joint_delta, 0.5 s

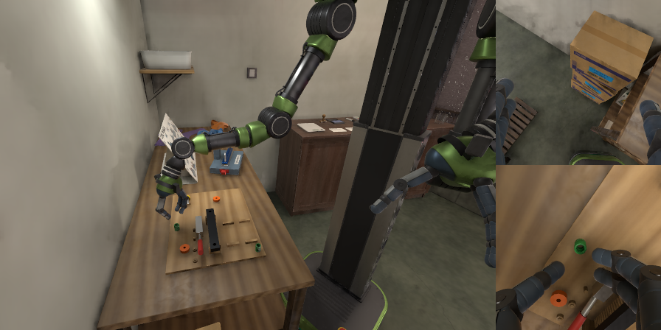R joints 22 23 63 26 -54 137, 631 -407 94, 0 0 -100, -98 -19 0, 29, tips 0 -23 145, 12 22 146, -12 23 146. L joints 18 -2 138 52 -104 85, 502 240 382, 64 0 -77, 0 -100 0, 126, tips 0 75 145, 12 -74 147, -12 -74 147. Torso joints 769. Base. Camera 890 239 618, -62 -64 -45, -73 69 2

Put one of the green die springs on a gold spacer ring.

R500522394532574451499t500500500i500499500m500499500 B500500500
